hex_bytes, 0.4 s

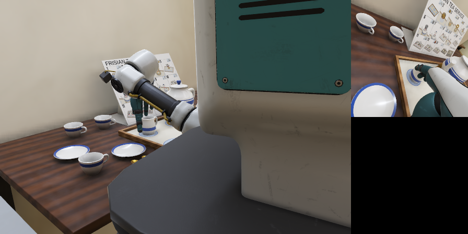R -125 294 894, 0 100 0, -17 0 98, 96, tips 15 -14 122, 25 133 108, 4 127 120, -14 125 114, -35 118 91. Base. Camera 396, -1 30 96, 100 2 0

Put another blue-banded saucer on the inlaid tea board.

9ED7399268037FF7BF000800800800800800800800800800800800800800800800800800800
